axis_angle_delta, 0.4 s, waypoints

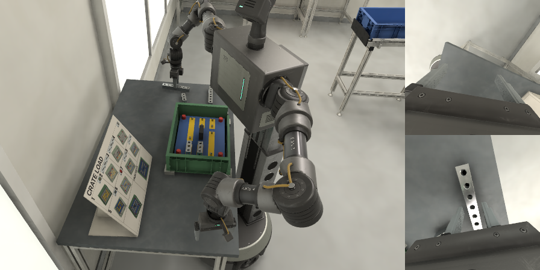R 108 -647 40, 0 0 -100, -60 -80 0, 41. L 390 390 112, 0 0 -100, 96 -30 0, 110. Base. Camera 701 826 1096, -35 -64 -68, -90 44 5

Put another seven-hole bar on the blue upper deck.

right position: 0.0 0.0 -2.0
left position: 0.0 0.0 0.0
base: 0.0 0.0 0.0
